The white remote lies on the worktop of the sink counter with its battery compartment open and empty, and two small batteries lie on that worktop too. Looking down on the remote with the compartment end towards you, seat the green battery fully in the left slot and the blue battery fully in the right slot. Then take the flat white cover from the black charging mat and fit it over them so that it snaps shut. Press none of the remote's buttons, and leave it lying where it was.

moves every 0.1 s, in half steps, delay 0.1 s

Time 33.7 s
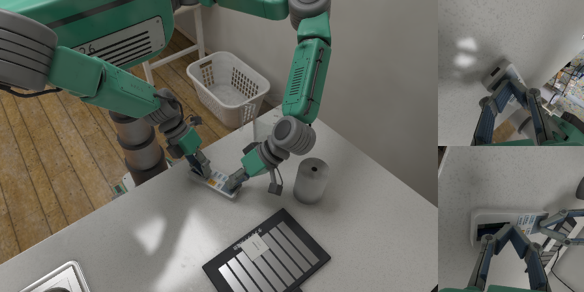C550 R481674372546584470570445454000e419563350 L498673362434575492440442445000e549596441

R496494500516500493500
R492492502531500487500
R490494502539498482500
R492498502537498484500
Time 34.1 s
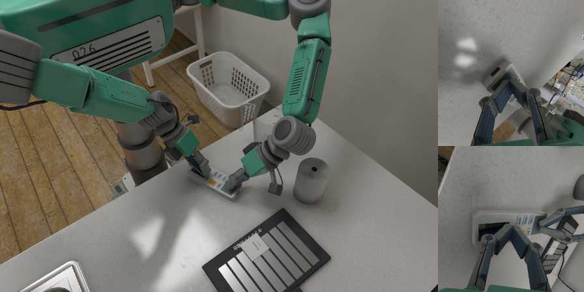C550 R480673373553584487565450444000e411566339 L498673362434575492440442445000e549596441

R494504502524498489500
R496510502510500496500
R498514500
R498514498
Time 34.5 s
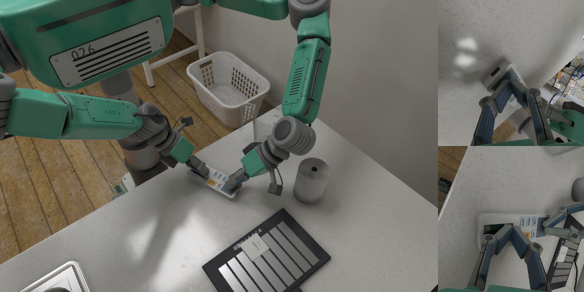C550 R479674373556583493564452440000e406571333 L498673362434575492440442445000e549596441

R498510498
hold
hold
R498486498 L498500500
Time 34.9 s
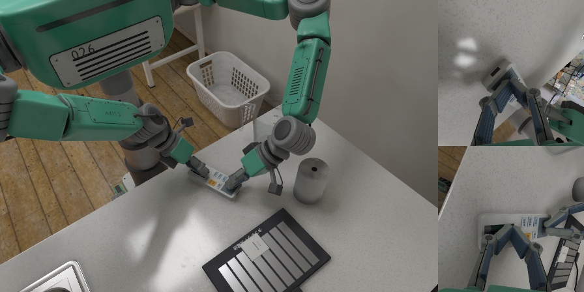C550 R479675373556582493564452440000e406572333 L498673362434575492440442445000e549597441

R492462494 L500480498504496498500
R471440477500498508500 L505460478510476494500
R438436461501496516540 L508450458515454487540
R413446446501494522540 L511464437525434485540
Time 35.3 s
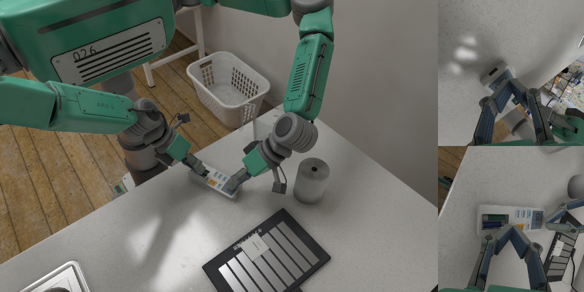C550 R472664368550587495568457441000e400558335 L500667356441580485451451428000e548589440

R401460437501494526540 L515484427529424485540
R415472440501496522540 L517496431528432491540
R434480455501498518540 L515498445524444495540
R444484465501498516538e510434576 L514498453522450499523
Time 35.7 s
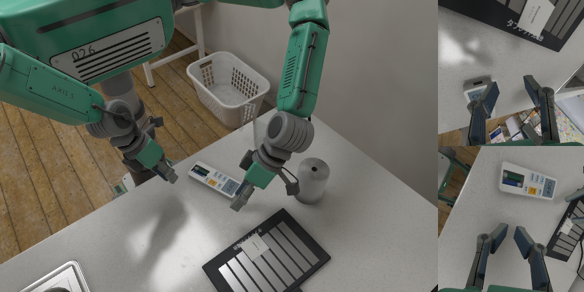C550 R456659356537593497576468443050e391539344 L503666342455586478488470406065e539580430

R452482468501498514500e496456546 L514498447524444503500
R459484470501498512500e468488491 L517498435528432507500
R467492480500498510500e460510462 L519498429529426511500
R480498491e474516465 L517498429527430513500
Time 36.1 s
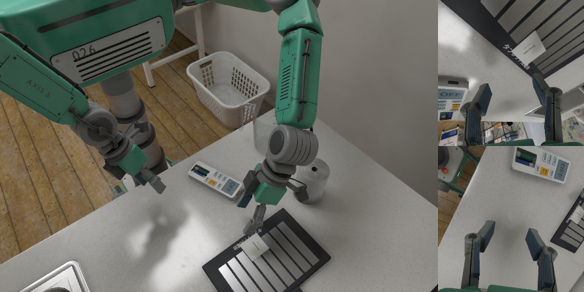C550 R449656351530595498578474444051e387533348 L508666329460588475535490407065e530579420

Re491512482 L511498445519444513500
L508496464513460511500
L505494482506474508500
L502498494
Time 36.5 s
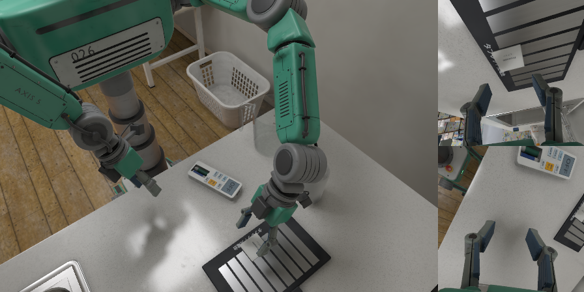C550 R448656351530595498579474444051e386533347 L509666322461588473557501418065e524584414

hold
hold
hold
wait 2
R498498506 L500494504
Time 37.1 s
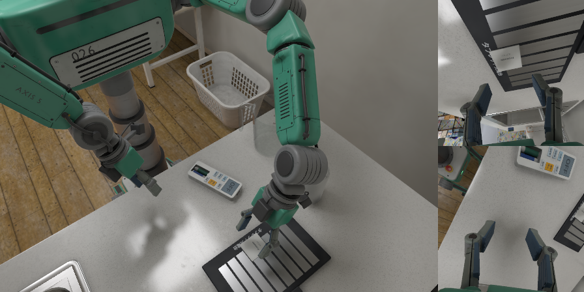C550 R448656351530595498579474444051e386533347 L509666321461588473558500419065e524584414

R498498508 L500494506
R498498508
hold
hold
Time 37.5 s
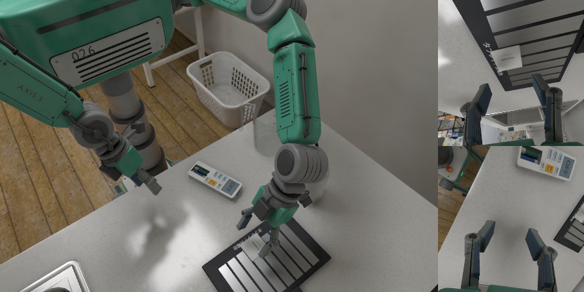C550 R448656352530595498578474444051e386533348 L510666322461588472558500419065e524583415

hold
L498514502500500500494
L498532500
L498542500
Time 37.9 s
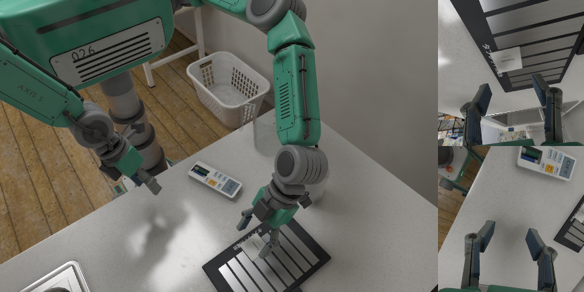C550 R448656352530595498579474444051e386533348 L509669321461588473558501418065e524586414

L498536500
L498530502
L498522502
L498510502
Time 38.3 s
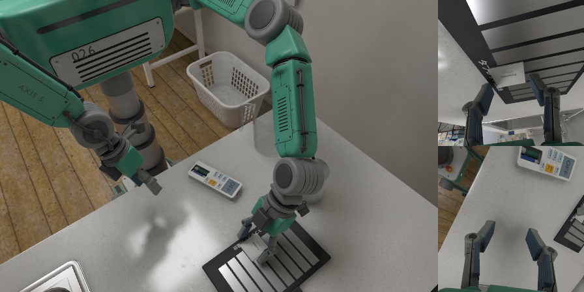C550 R448656352530595498579474444051e386533348 L509676321461588473558500418059e523591413

hold
hold
L498502504500500500490
L498502504500500500490
L498502504500500500490
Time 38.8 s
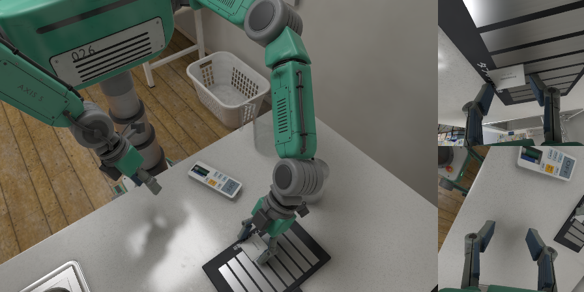C550 R448656352530595498579474444051e386533347 L510676321461588472558500419050e523591413

L498504504500500500490
L498504502500500500495
hold
L498504502500500500493
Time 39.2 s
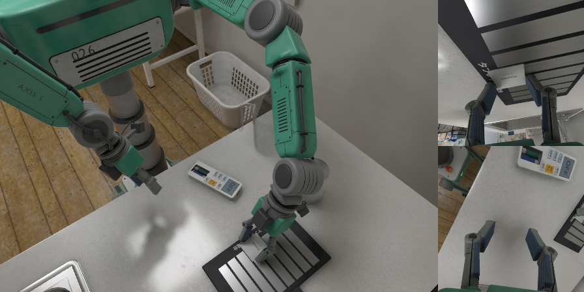C550 R448656352530595498579474444051e386533347 L510676321461588472558500419048e523591413

hold
hold
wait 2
Le481498487
Le473490483
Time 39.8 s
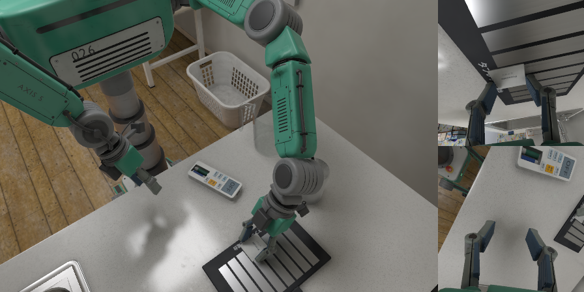C550 R448656352530595498579474444051e386533347 L510676321461587472558500419047e522590412

L498504502502500498500e467488482
Le467492482
Le463492480
Le463494482
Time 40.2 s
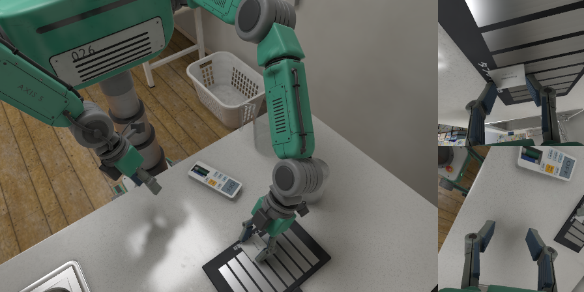C550 R448656352530595498579474444051e386533347 L509676321461588472558500419047e516586409

Le463498480
Re500506492 L498492502e469492485
L498468502e480480495
L491446512500488500500
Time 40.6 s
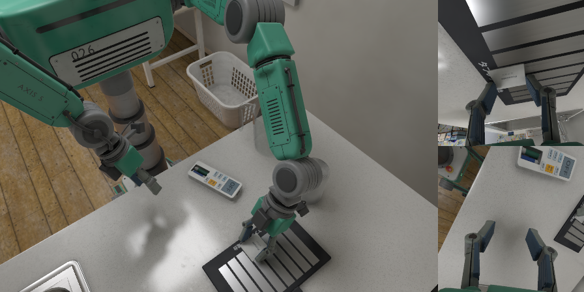C550 R448656351530596498579475444051e386533347 L509674321461588472558500419047e511582407

L478434535500466500500
L465444556500446500500
L457466570500430500500
L454488580500420500500
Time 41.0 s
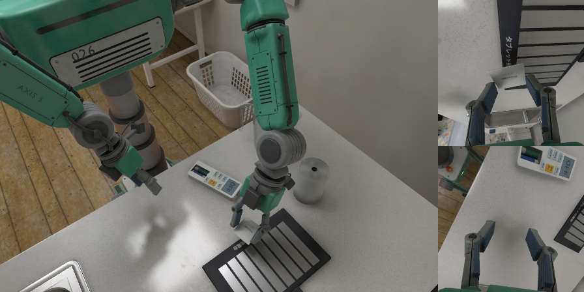C550 R448656352530595498579474444051e386533347 L503664330473588460583500444047e508558414

L448496589500410502500
L441496603500396500500
L435496613502388500500e406440508
L435496615500386500500e428464503
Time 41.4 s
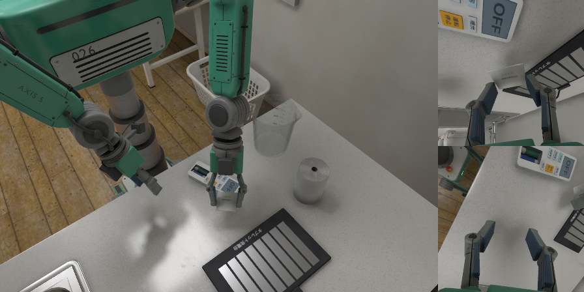C550 R448656352530596498579475444051e386533347 L491663350505587452599501512047e495542419

L439498611502388500500e482496497
L443502609502392500500e501516486
L452510594504410500500e507532476
L469524560502444500500e509544470
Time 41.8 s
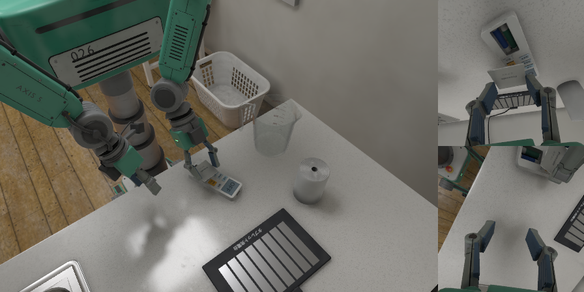C550 R448656352530595498579474444051e386533347 L480663372537587469565500576047e492543417

L483530527500474500500e513544471
Le511528483
L498504502
hold
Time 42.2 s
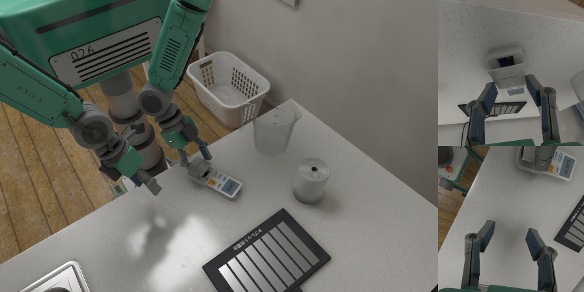C550 R448656351530595498579474444051e386533347 L478668375541587473555500583047e493548414

L498498502500500500500
L500498502
hold
hold
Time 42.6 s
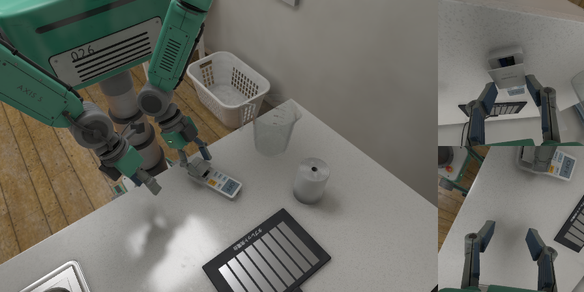C550 R448656352530595498579474444051e386533347 L478668375541587473555500583047e493548414

hold
L502498502
hold
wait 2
L500512502
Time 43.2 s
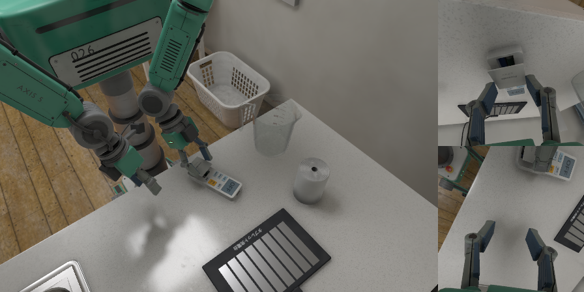C550 R448656352530595498579474444051e386533347 L478668374541587473555500583047e493548414

L500524502e517532485
L500526502e527538485
L502516502e526532491
L500506502e516518495
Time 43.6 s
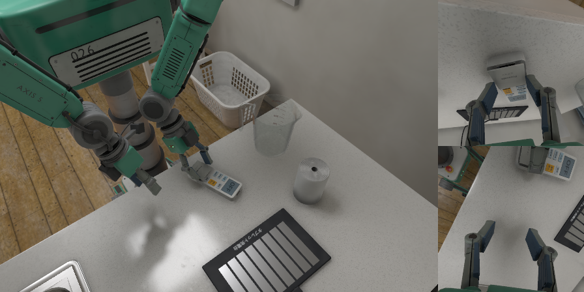C550 R448656351530595498579474444051e386533347 L478673374541587474555500583047e497554411

Le508508498
hold
hold
hold
L500500504500500500510
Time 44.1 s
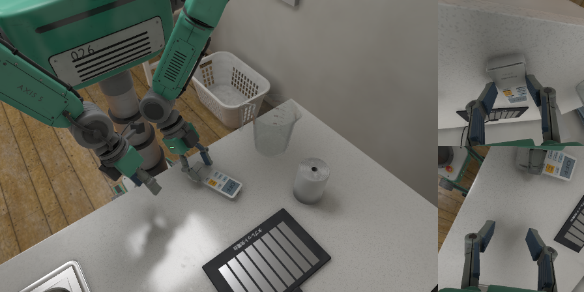C550 R448656352530595498579474444051e387533347 L478673374541587473555500583047e498555411

hold
hold
hold
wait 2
L500490502502500504460
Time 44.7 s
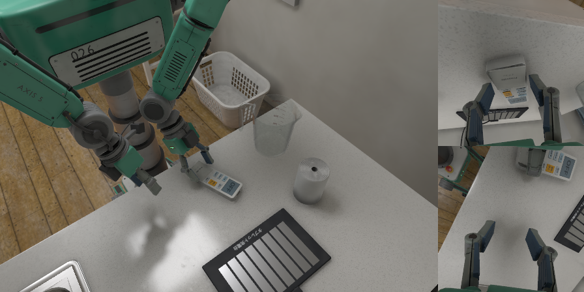C550 R448656352530595498579474444051e387533347 L478673374541587473555500583057e498555411

L500476502504500508460
L500474504513500519460
L498486506524500533500
L496496504528500545500
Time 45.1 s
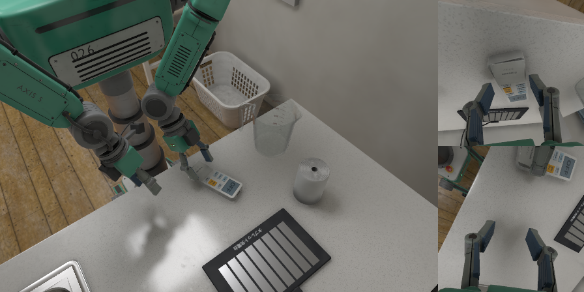C550 R448656352530595498579474444051e387533347 L478670375532592479555499583055e506553416

L496500504528500547460
L498502504524500539479
L498508504517500525500
L498512504509500514500
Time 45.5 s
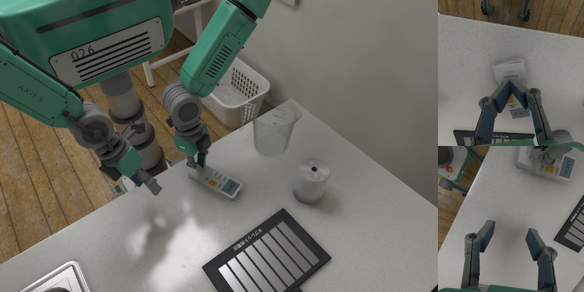C550 R448656352530595498579474444051e387533347 L477671375502600499555500583000e522562421

L496514504
L498516502
L498516502
L500516502
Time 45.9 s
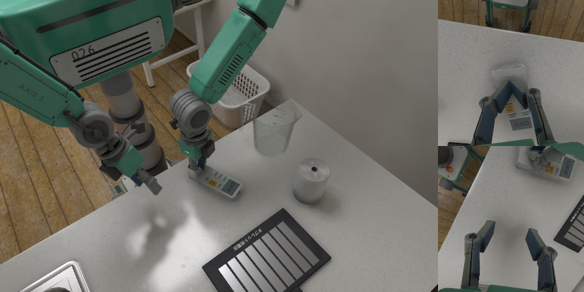C550 R448656352530595498579474444051e387533347 L477674375500600500555500583000e523565420

L500520502
L500522502
L500522502
hold
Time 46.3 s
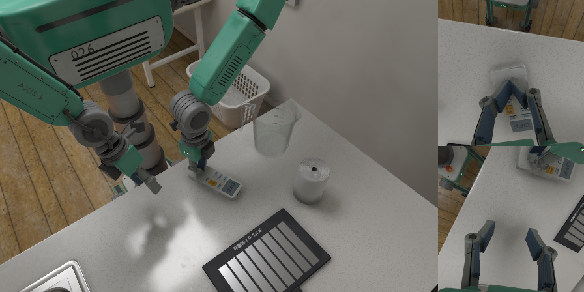C550 R448656352530595498579474444051e387533347 L477674375500600499555500583000e523565420

hold
L500500502
L498474504502500500540
L493442512502500500540
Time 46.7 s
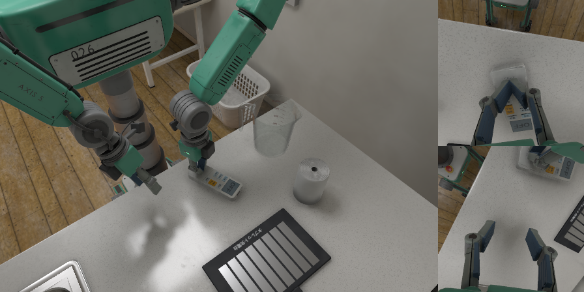C550 R448657351530595498579475444051e387533347 L477673375500600500555500583000e524565421

L483416523500500500540
L477404531498500500540
L476404535500500500540
L477420531502500500522
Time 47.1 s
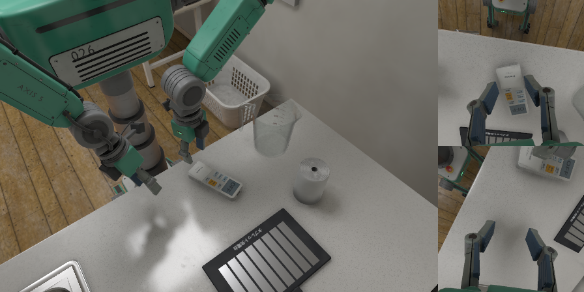C550 R448656352530595498579474444051e387533347 L473655380500600500555500583040e525553429

L483442523
L491468514
L496488506500500500500
L500498502
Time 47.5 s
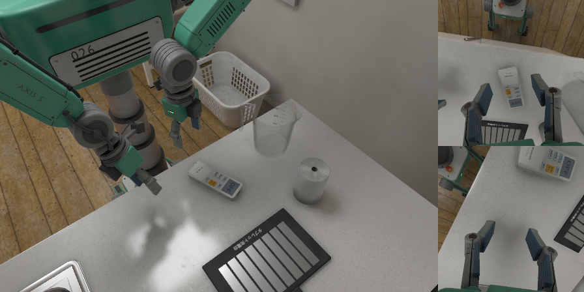C550 R448656352530595498579474444051e387533347 L471647383500600500555500583066e524549432

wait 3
L498498502
hold
L496498502
hold
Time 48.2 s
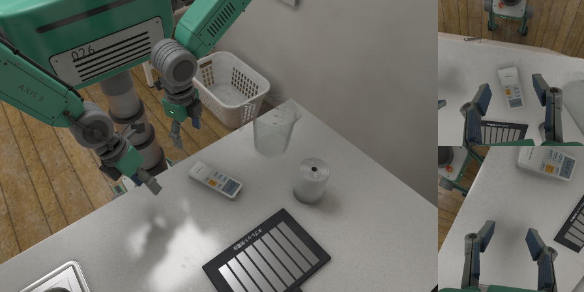C550 R448656352530595498579474444051e387533347 L471647383500600500555500583066e524549432

hold
hold
hold
hold
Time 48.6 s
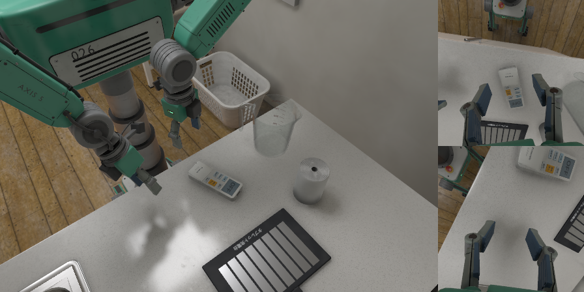C550 R448656352530595498579474444051e387533347 L471647383500600500555500583065e524549432

hold
hold
hold
hold
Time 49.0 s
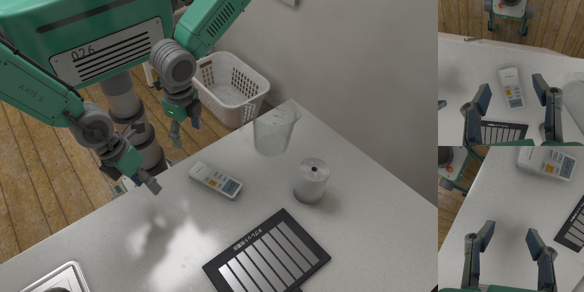C550 R448656352530595498579474444051e387533347 L471647383500600500555500583065e524549432

done
